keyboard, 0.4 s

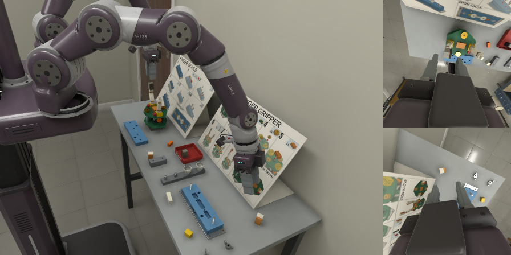R 213 555 564, 26 95 -16, -50 -1 -86, 43. L -163 465 1162, 0 100 0, 45 0 -89, 44. Base. Camera 715, 3 54 84, 100 -6 0

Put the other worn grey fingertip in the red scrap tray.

L> f25 s1
